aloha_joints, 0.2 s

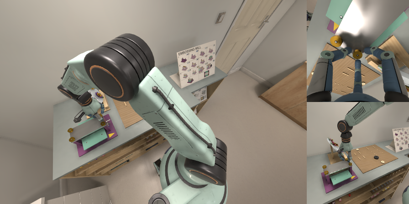R joints -37 36 88 -4 52 27, 445 333 125, 1 0 -100, 98 20 1, 36, tips 0 -26 146, 22 13 146, -22 13 147. Torso joints 309. Base. Camera 33 176 691, 50 -27 -82, -47 -88 0
[-0.638, 0.623, 1.540, -0.070, 0.899, 0.478, 0.25, 0.000, -0.026, 0.146, 0.022, 0.013, 0.146, -0.022, 0.013, 0.147, 0.309, 0.000, 0.000, 0.000]

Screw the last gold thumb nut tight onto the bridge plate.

[-0.638, 0.626, 1.535, -0.069, 0.906, 0.004, 0.25, 0.000, -0.026, 0.146, 0.022, 0.013, 0.146, -0.023, 0.013, 0.147, 0.309, 0.000, 0.000, 0.000]
